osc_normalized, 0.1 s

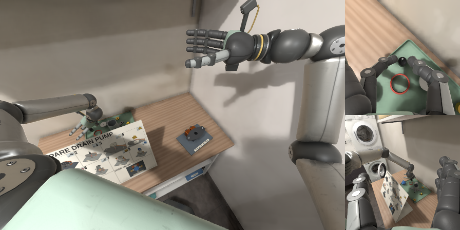R 474 88 603, -23 97 -7, 97 23 -2, 126, tips 0 -75 145, 23 74 147, 0 74 147, -23 74 147. L 409 715 78, 0 67 -74, 100 -5 -5, 18, tips 0 19 145, 23 -103 129, 0 -17 147, -23 -103 129. Base. Camera 129 27 740, 62 21 -76, 32 -95 0

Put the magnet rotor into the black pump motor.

[0.000, 0.000, 0.000, 0.000, 0.000, 0.000, -1.00, 0.000, 0.000, 0.000, 0.000, 0.000, 0.000, 0.000, 0.000, 0.000, 0.000, 0.000, 0.000, -0.001, 0.003, -0.006, 0.000, 0.000, 0.000, 0.71, 0.000, 0.000, 0.000, 0.000, 0.000, 0.000, 0.000, 0.000, 0.000, 0.000, 0.000, 0.000, 0.000, 0.000, 0.000]
